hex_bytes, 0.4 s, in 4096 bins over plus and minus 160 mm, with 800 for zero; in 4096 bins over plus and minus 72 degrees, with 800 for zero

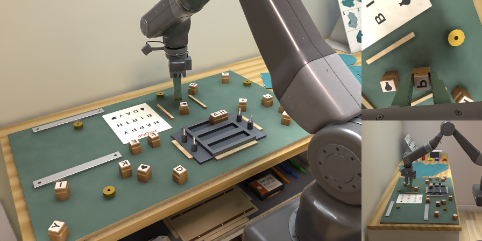R -25 471 938, 0 100 0, -10 0 100, 26. Base. Camera 528, -2 52 85, 100 3 0

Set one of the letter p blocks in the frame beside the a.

6FA5C45EB7FD80170EFEF800800800
